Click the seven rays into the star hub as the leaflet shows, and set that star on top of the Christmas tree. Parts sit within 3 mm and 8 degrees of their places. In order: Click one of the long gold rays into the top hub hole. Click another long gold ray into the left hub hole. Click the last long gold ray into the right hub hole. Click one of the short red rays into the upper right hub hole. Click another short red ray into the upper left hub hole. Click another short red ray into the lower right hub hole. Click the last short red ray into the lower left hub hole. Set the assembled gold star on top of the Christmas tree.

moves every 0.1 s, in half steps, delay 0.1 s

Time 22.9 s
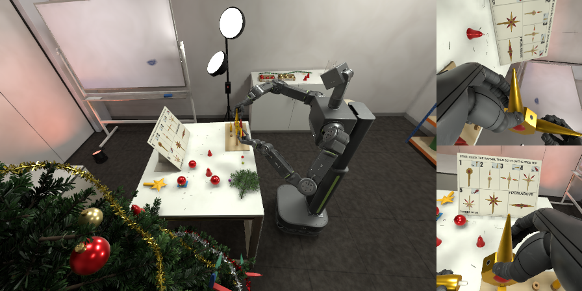C540 R519662516478582447407498536030t513518605i519560605m506561605r491535549l481535544e599646587 L523676494470453583582443498015t513475605i520447605m505448605r491464547l482465543e605710408

R503496503
R506484510r501498503l500500503
R512470519l500500501
R521452530r500500502l500500501
R526446543r500501502l501499502e522474528
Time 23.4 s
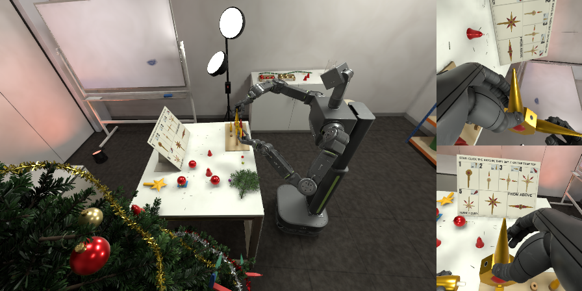C540 R520657518478582447407498536031t513517605i519561605m506561605r492533554l482533549e600644588 L523676494470453583582443498015t513475605i520447605m505448605r491464547l482465543e605710408

R512480566
R489526586499502498500
R472570602497502499500
R464592609
R466598613497502499500
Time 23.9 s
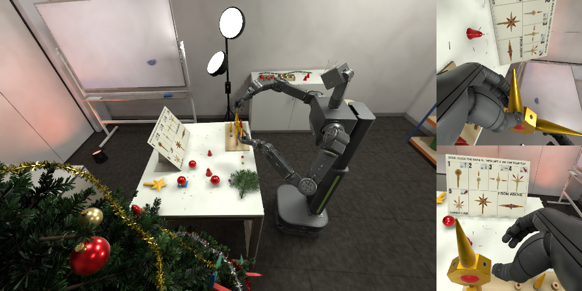C540 R518663533478581446407499537031t513517605i519561605m506561605r492534555l482532550e604648598 L523676494470453583582443498015t513475605i520447605m505448605r491464547l482465543e605710408

R469600611497504499500e526558548
R476602611498504501500e529554546
R479606608496504501500
R483612604496504501500
R489618595496504501500
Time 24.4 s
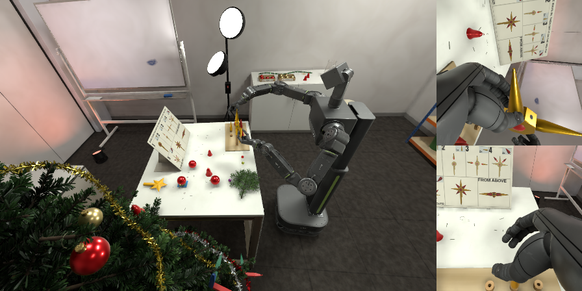C540 R513683555477580445408500538031t513517605i519561605m506561605r492534555l482532550e610660607 L524676494470453583582443498015t513475605i520447605m505448605r491464547l482465543e605710408

R498628576
R506628553497502503500
R509596529
R508556514
hold
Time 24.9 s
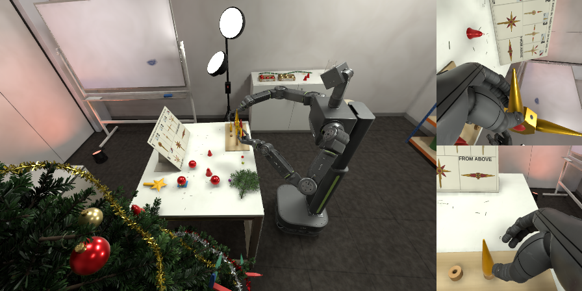C540 R513705566475579444408499540031t513517605i519561605m506561605r492534555l482532550e615671611 L524676494470453583582443498015t513475605i520447605m505448605r491464547l482465543e605710408

hold
hold
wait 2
Li498510496m500511495
hold
R501498497
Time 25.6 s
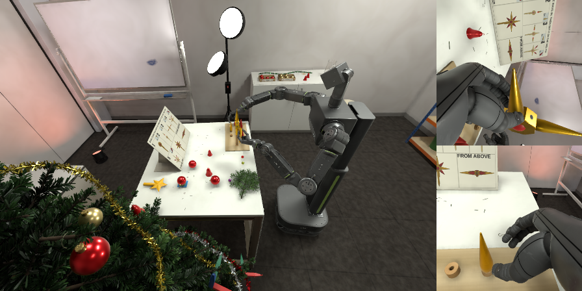C540 R513705566475579444408499540031t513517605i519561605m506561605r492534555l482532550e615671611 L524676494470453583582443498015t513475605i519448605m505448605r491464547l482465543e605710408

hold
hold
hold
R498514486e490498491
R495530472499500498500e482506481
R492540464
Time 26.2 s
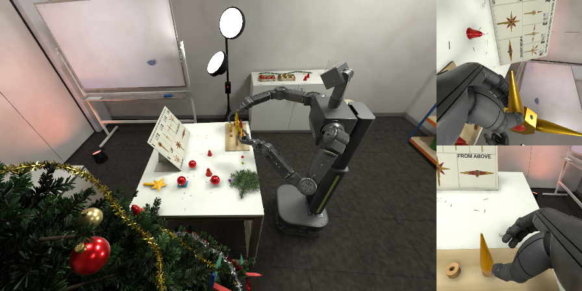C540 R512707564475579444408499540031t513517605i519561605m506561605r492534555l482532550e614671610 L524676494470453583582443498015t513475605i519448605m505448605r491464547l482465543e605710408

R491540467 Li499509497m500510495
R493536473
R496528478
R498518486
hold
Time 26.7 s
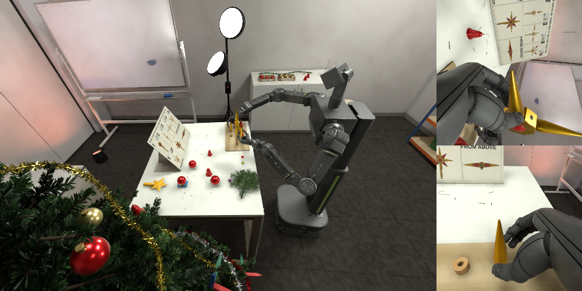C540 R510714559476579443408500540031t513517605i519561605m506561605r492534555l482532550e611674607 L524676494470453583582443498015t513475605i520448605m506448605r491464547l482465543e605710408

hold
hold
hold
Rt500506500i500496501m500495500
hold
Rt500506500i500495500m500495500
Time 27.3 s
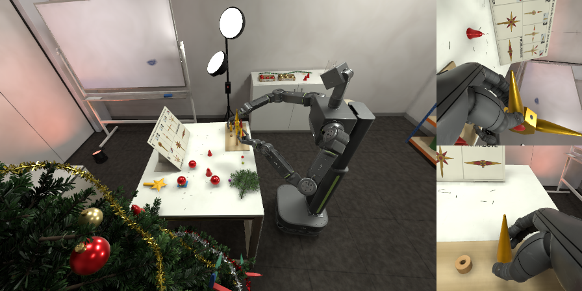C540 R510714558476579443408500540024t513521605i520558606m506558605r492534555l482532550e611674606 L524676494470453583582443498015t513475605i520448605m506448605r491464547l482465543e605710408

Rt500505500i500493500m500495500
Rt500505500i500493500m500495500
Rt500501500i500494500m500499500
Rt500505499i500497499m500497499
Rt501513496i499495498m499494498r500500498l500500498
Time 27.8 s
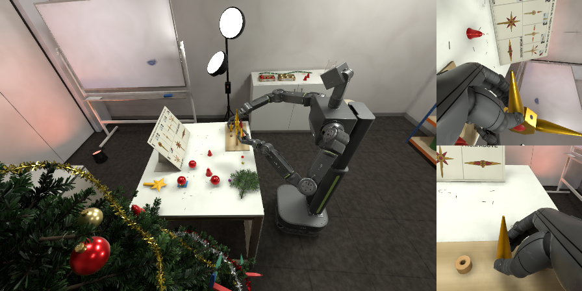C540 R510714558476579443408500540017t513524605i520552606m506554606r492534555l482532550e611674606 L524676494470453583582443498015t513475605i520448605m506448605r491464547l482465543e605710408

Rt502520493i499492496m499491496
Rt502521492i499490496m499491495r500500497l501500498
Ri498489496m500489495l501500498
Rr500500498
Ri498490497m500489496r500500498l500500498
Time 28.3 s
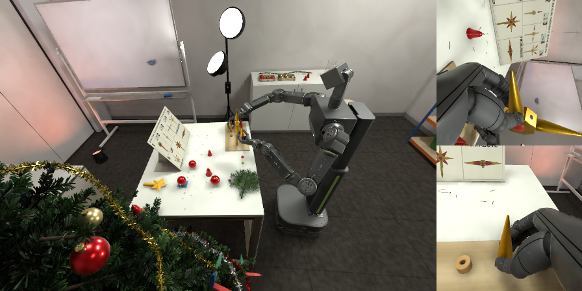C540 R510714558476579443408500540014t513526604i520551605m506554605r492533552l483532547e611674606 L524676494470453583582443498015t513475605i520448605m506448605r491464547l482465543e605710408

Rr500500498l500500498
hold
Rr499500498l500500498
Lt503480493
R502494499
R502484499
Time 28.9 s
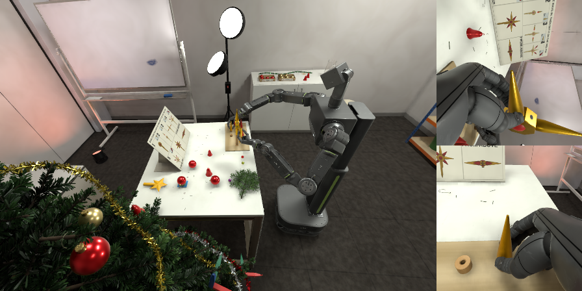C540 R510714558476579443408500540014t513526604i520551605m506554605r492533549l482533544e611674606 L524676494470453583582443498015t513475605i520448605m506448605r491464547l482465543e605710408

R502472499r500501499l500501499
R504460499
R507456495491500499500
R513456488478502498500
R516460481464506497500
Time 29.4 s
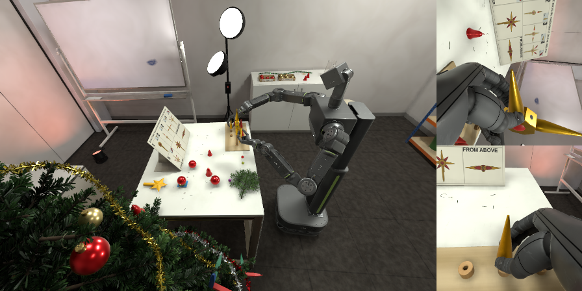C540 R510708558476577441408502540014t513526604i520551605m506554605r492534548l482534543e611672607 L524676494470453583582443498015t513475605i520448605m506448605r491464547l482465543e605710408

R519464477455508496500r500501499l500501500
R522466474450508494500
R522466474448506495500e516512513
R522464474448506495500
R522466474448506495500
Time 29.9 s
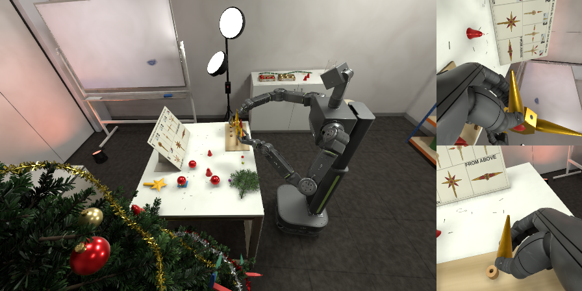C540 R513701553474557422411516542014t513526604i520551605m506554605r492535547l482534543e615674610 L524676494470453583582443498015t513475605i520448605m506448605r491464547l482465543e605710408

R522466474448506495500
R520466475448506495500
R520466475448506495500
R520466475448506495500
R520466475448504493500
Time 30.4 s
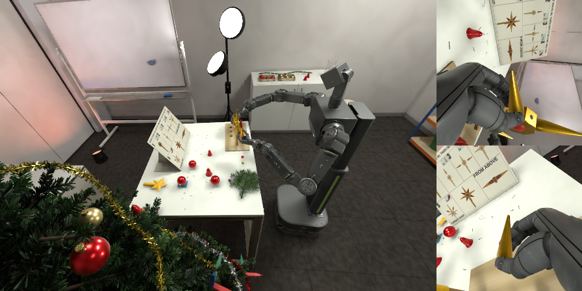C540 R517693547471525408413534536014t513526604i520551605m506554605r492535547l482534543e618678612 L524676494470453583582443498015t513475605i520448605m506448605r491464547l482465543e605710408

R520468475449504492500
R518466475450504494500
R520466475448504495500e506520500
R518466475448504495500
R518468475448502495500
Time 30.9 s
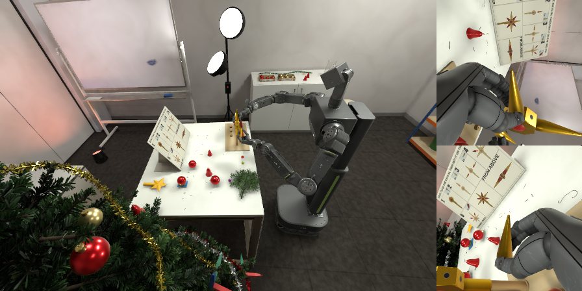C540 R520685542469494405416548524014t513526604i520551605m506554605r492535547l482534543e620682612 L524676494470453583582443498015t513475605i520448605m506448605r491464547l482465543e605710408

R518468475448502495500
R518468475448502495500 Li498508497m499511494
R518466475448502495500
R518466475448502495500
R517472478457500496500
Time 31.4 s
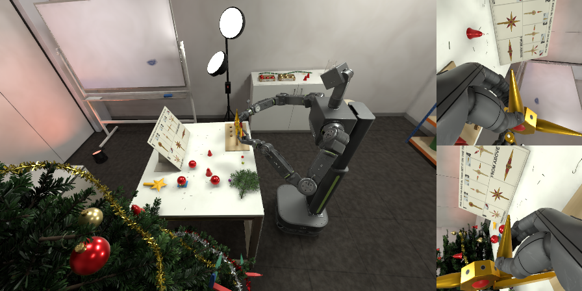C540 R522678538467463413418557507014t513526604i520551605m506554605r492535547l482534543e621687611 L524676494470453583582443498015t514475605i519448605m506448605r491464547l482465543e605710408

hold
R510490492487500499500
hold
hold
hold
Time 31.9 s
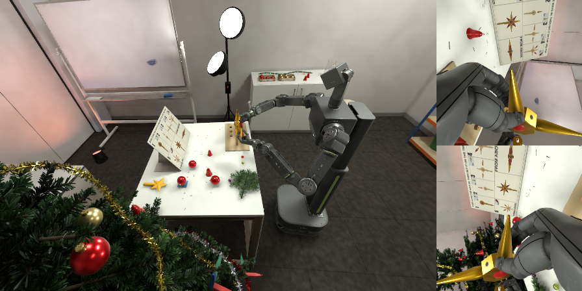C540 R524676536466453419419558500014t513526604i520551605m506554605r492535547l482534543e621689611 L524676494470453583582443498015t514475605i519448605m506448605r491464547l482465543e605710408

hold
R489498489500502500500e484486493 L488500507496498500500
R477496481501502502500e474496478 L476500516493496499500e477502529
R474496474501502502500e473518466 L470500523491496499500t501480493i499507498e474508538
R479498474e481544458 L476500525493496499500e479514543
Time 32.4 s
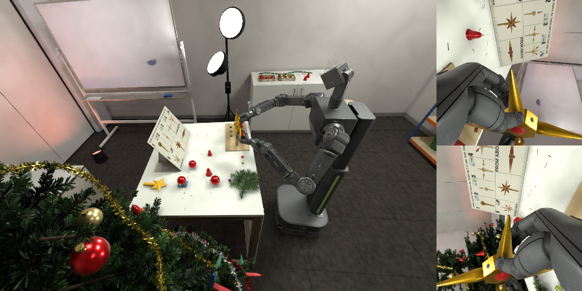C540 R521675534466453419418557501014t513526604i520551605m506554605r492535547l482534543e618688608 L521676496468455584582443500015t514475605i519447605m506448605r491464547l482465543e603710411

R487500479500502500500e490546463 L487500520e485516538
R496500484e493536473 L497498519e491518532
R501498487500502500500e494524481 L502498514e496518527
R503496486e496516484 L503498512e498516527
Re496510489 L501500508
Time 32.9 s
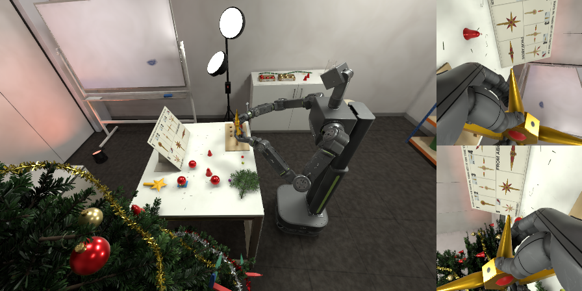C540 R519676531465453419418558501014t513526604i520551605m506554605r492535547l482534543e617695603 L519676500467457584582442502015t514475605i519447605m506448605r491464547l482465543e601714417

L502500506
hold
hold
hold
hold
hold
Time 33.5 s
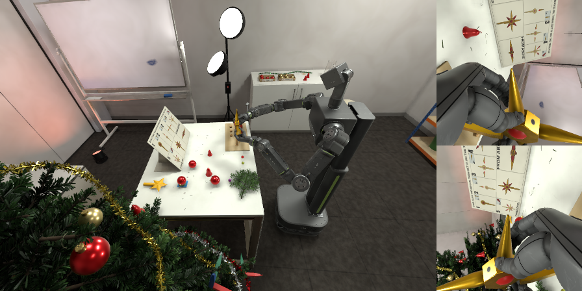C540 R519676530465453419418558501014t513526604i520551605m506554605r492535547l482534543e617696603 L519676500467457584582442502015t514475605i519447605m506448605r491464547l482465543e602715418

R506498498 L502498499
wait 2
R506498498
L504498499
Rt501519493i498489496r500501500l500501499
Lt500480493
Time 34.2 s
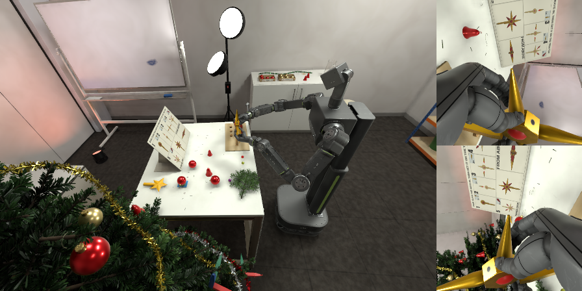C540 R519676530465453419418558501014t513526604i520551605m506554605r492535547l482535543e617697602 L519676500467457584582442502015t514475605i519447605m506448605r491464547l482465543e602715418

L502498499
R503498497 L503498501
R503498492 L502498506
R503500490 L502498510e499510520
R504498488 L503498512e500514526
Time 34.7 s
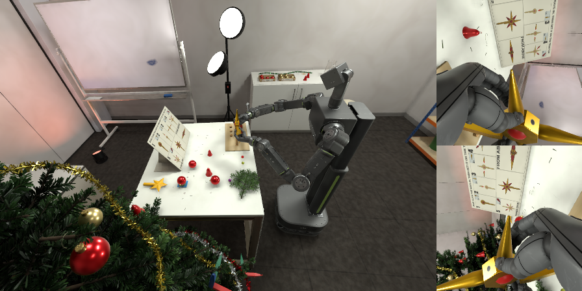C540 R519676529465453419418558501014t513526604i520551605m506554605r492536547l481535542e617697602 L519676501467457584582442502015t513475605i519447605m506448605r491464547l482465543e601715419

R502498488 L503498512e502514525
R504498488 Le500510517
R504498488 L503498503
L504498499
L503498497
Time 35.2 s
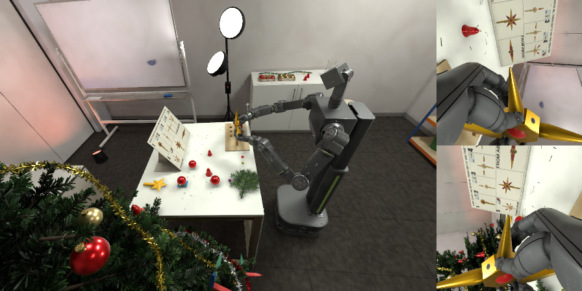C540 R519676528465453419418557502014t513526604i520551605m506554605r492536547l481535542e617699600 L519676501467457584582442502015t513475605i519447605m506448604r491464547l482465543e602717421

R505498496 L502498495
R504498500 L502498495
R504498505
R502498506t502516495i498491497m499490496
hold
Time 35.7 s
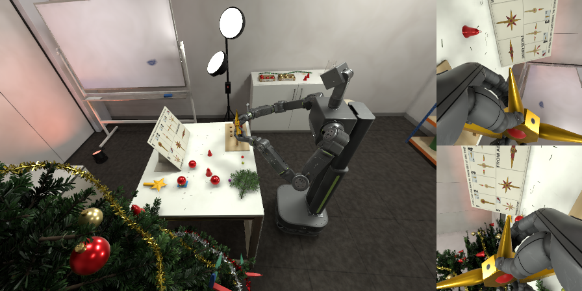C540 R519676528465453419418558501014t513526604i520551605m506554605r492536547l481535542e617698601 L519676501467457584582442502015t513475605i519447605m506448605r491464547l482465543e602716421

Rt503518494i498490496m499489495
Rt503520493
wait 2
R504498500t501510498i499495499m500494498 L502498499t501490497i500504499m499506498
R506498498t500499500i500499500m500499500 L503498503t501500500i500501500m500501500
Ri500501500m500501500 Lt500501500i500499500m500499500
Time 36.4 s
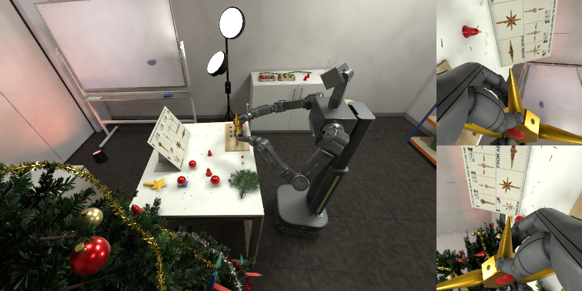C540 R519676529465453419418557501015t512525605i520551605m505554605r492536547l481535542e617698601 L518676501467457584582442502016t513475605i519447605m506447605r491464547l482465543e602716421

Rt500499500i500502500m500502500 Lt500501500i500498500m500498500
R503498497t500499500i500502500m500503500 Lt499502500i500498500m500497500
R503498497t500498500i500503500m500503500 Lt499503500i500497500m500497500
Rt500494500i500508500m500506500r500500501l500499503 Lt500506500i500494500m500494500r500501503l500500502
Rm500504500r500498505l500499502 Li500494500l500501503
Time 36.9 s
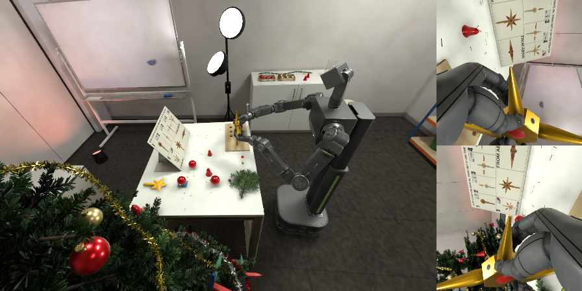C540 R519676528465453419418557501024t512521605i520556606m505559606r492536547l481535543e617698601 L519676501467457584582442502025t512480605i519442605m506443605r491464548l482465543e602717421

Rl501498505 Li500497500r501502504l501502503
Rr500499503l500499502 Lm499498500r500501504l501501504
Rr500500502l501498503 L504500499i501500500r500500503l500500503
R512508502r500500502l501499502 L509510496r500499503l500500503
R520520503 L519522494r500500502
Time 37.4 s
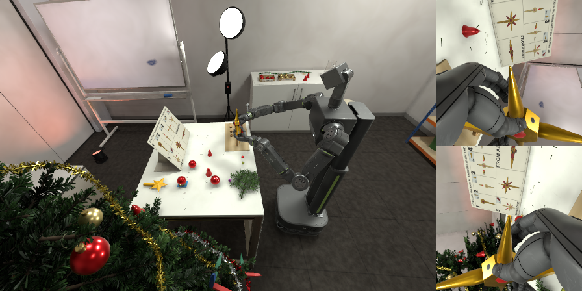C540 R519676528465453419418558501031t512517605i520561606m505561606r492534553l482533548e617698601 L519676501467457584582442502032t513483605i520439605m505439605r491466553l482467548e602717421

R535536506r500500502l500500501 L535536490
R547542509503500501500r500500502l500500501 L546542490498500501500
R549536521514502498500 L549538500484502502500r500500501
R545522536529506497500 L548524513469502504500
R538510545542508496500l500501501 L545514525458504504500
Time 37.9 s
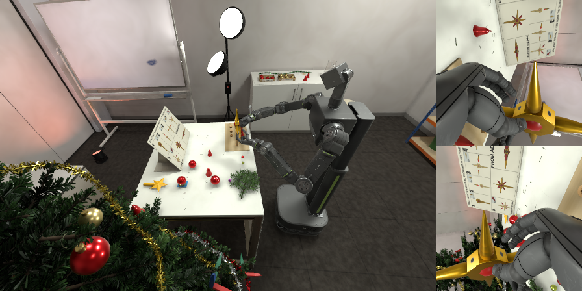C540 R526683531464458417419558506031t512517605i520561606m505561606r492534555l482532549e624703604 L526684500468462587582443506032t513483605i520439605m505439605r492466555l482467550e609720418

R534506551548508496500e530468548 L541510533452504504500e476474484
R532504554551508497500e527456552 L540510536449504503500
R532502554551508497500e527450552 L540512536448504504500
R532502554551508497500 L538510534448504506500
R531504555552506496500 L533512534450506505500
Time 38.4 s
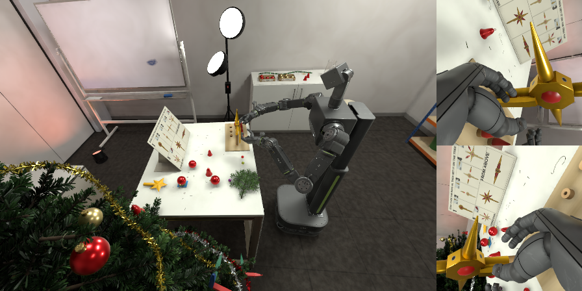C540 R532685542458488410422555530031t512517605i520561606m505561606r492534556l482533550e631696613 L534687507471492595584450522032t513483605i520439605m505439605r492466555l482467550e604715416

R529504555552506494500 L529512536450506505500
R525506557552504494500 L524516538450506505500
R523508558550504495500 L518516540450506505500
R521510558551502497500 L513518542450508505500
R518510560551502497500 L509518544450508505500e447464539
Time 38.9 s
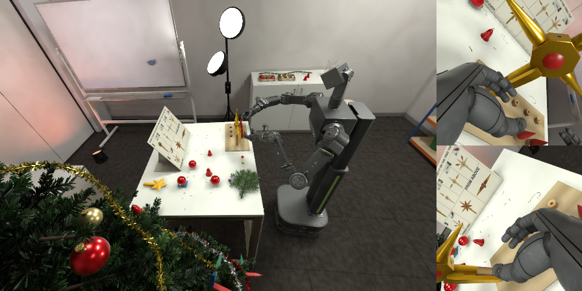C540 R537688552455518412425545548031t512517605i520561606m505561606r492534556l482533550e635687620 L538691514474520594587462532032t513483605i520439605m505439605r492466555l482467550e596711421

R516512561552500496500 L506520543450508505500e447460541
R512514562552500496500 L504522542450508505500e445452539
R508520563552500496500 L500522539450508505500e446444537
R505524565552498496500 L496524538451508507500e445434535
R501528566551498497500 L493524535451508507500e449430534
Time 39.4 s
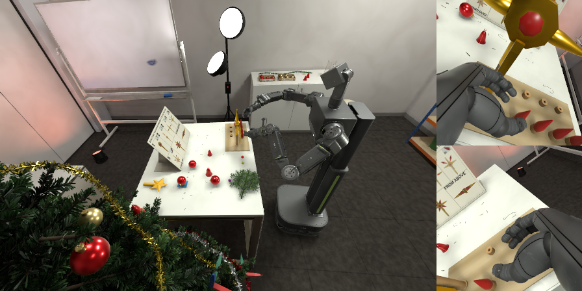C540 R539692565456548424426528561031t512517605i520561606m505561606r492534556l482533550e639681624 L539696522477549584590477538032t513483605i520439605m505439605r492466555l482467550e586701429

R496534566551496497500 L487526531453510506500e451424533
R494540565551494499500 L483526526453510506500e453418532
R489550563551494499500 L477528518453510506500e459420532
R486554557549494498500 L475526512455510507500e467428531
R488542539536496498500 L481520506467506505500e478450522
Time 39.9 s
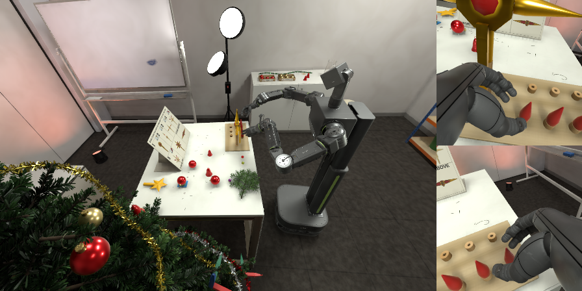C540 R538701578459572444424507565031t512517605i520561606m505561606r492534556l482533550e640679624 L536703528479572566593494536032t513483605i520439605m505439605r492466555l482467550e577687435

R494526522 L487510501
R500510506
hold
R504498499502500499500
hold
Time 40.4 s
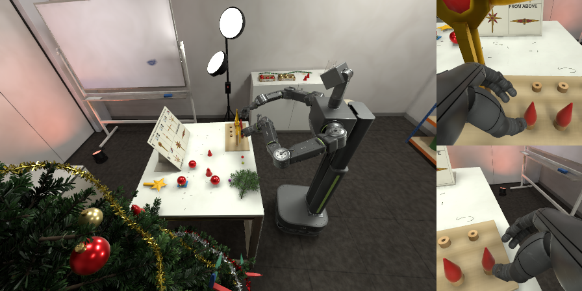C540 R537705583461579452423500564031t512517605i520561606m505561606r492534556l482533550e640679624 L533705528479579558594500535032t513483605i520439605m505439605r492466555l482467550e575683437

R501498497
hold
hold
R500498496 L503498497
L502498495
hold
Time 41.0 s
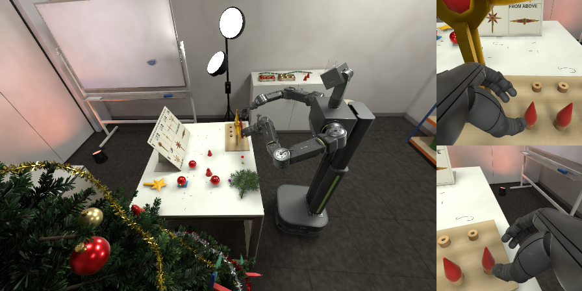C540 R537705583461579452423500564031t512517605i520561606m505561606r492534556l482533550e639679624 L533705528479579558594500535032t513483605i520439605m505439605r492466555l482467550e575683437

hold
R501498497
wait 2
R494514490 L498516512e496496512
R484528481 L493532525e494492522
R480538476 L489542530e490484530
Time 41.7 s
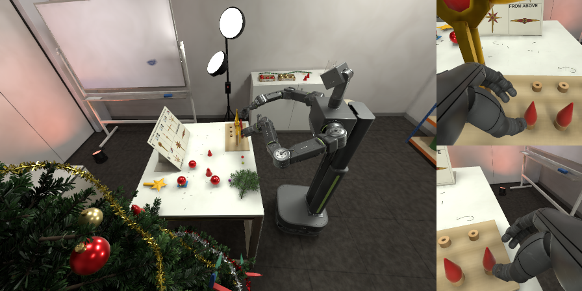C540 R535708581461579452423500564031t512517605i520561606m505561606r492534556l482533550e638680623 L533708530479579558594500535032t513483605i520439605m505439605r492466555l482467550e575682438

R479538474501500502500 L488540529e491484527
R484534476 L490534523e494488522
R489528478 L494528517
R494518485 L498516512
hold
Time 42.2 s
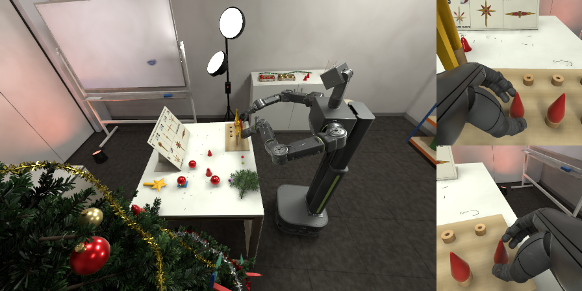C540 R532714578460579452423500564031t512517605i520561606m505561606r492534556l482533550e634684620 L531714535479579558594500535032t513483605i520439605m505439605r492466555l482467550e574681442

hold
hold
hold
Rt501504500i500496500m500496500 Lt500496500i500503500m500502500
Rt501506500i500494500m500494500 Lt500494500i500505500m500504500
Rt500506500i500494500m500494500 Li500505500m500504500
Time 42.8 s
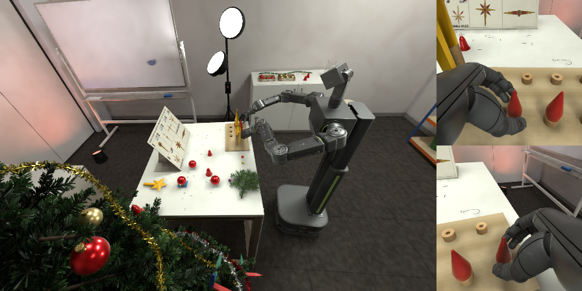C540 R532714578460579453423500564023t513521605i520557606m505556606r492534556l482533550e634685620 L531714535479579558594500535025t513479605i520442605m505441605r492466555l482467550e574681443

Rt500505500i500494500m500494500 Lt500495500i500505500m500504500
Rt500505500i500494500m500494500 Lt500495500i500505500m500504500
Rt500501500i500494500m500498500 Lt500495500i500505500m500504500
Ri500493499 Lt500499500i500505500m500504500
Rt500507498i499497499m500496498 Lt500495498i499502499m500501499
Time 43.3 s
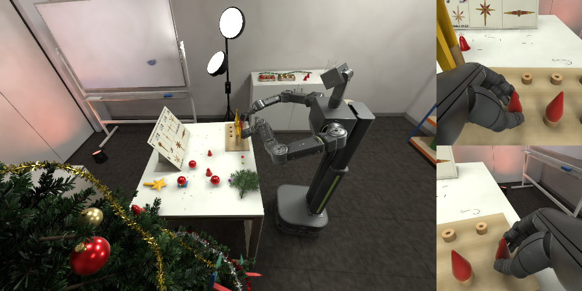C540 R532714578460579453423500564016t513522605i521549606m505553606r492534556l482533550e634685620 L531714535479579558594500535017t513476605i521448606m505446605r492466555l482467550e574681443

Rt501515496i499496498m500493497r500500498l500500498 Lt501487496i499505498m500504498r500500498l500500499
Rt502518495i498495498m500492497 Lt502480493i498507497m500507497l501500498
Ri499493498r500500497l501500498 Lt502480493i498509497m500508497r500500498
Rt501516495l501500498 Lm500509497r500500498l501500498
Rt501515495i499492497m499491496r500500498 Li499510497r500500498l500500498
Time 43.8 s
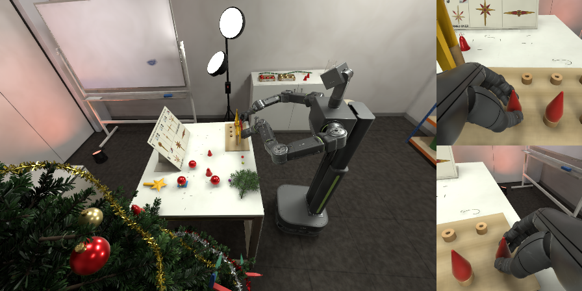C540 R532714578460579453423500564014t513525605i521550606m506552606r492534552l483533547e634685620 L531714535479579558594500535014t513473604i520448605m506445605r492466553l483467547e574681443

Ri498493497r500500498l500500498 Lr500500498l500500498
Lt501482493r500500498l500500498
Rm500492497r500500498l500500498
Li498509497r500500498l500499498
R503496497r500500498l500500498
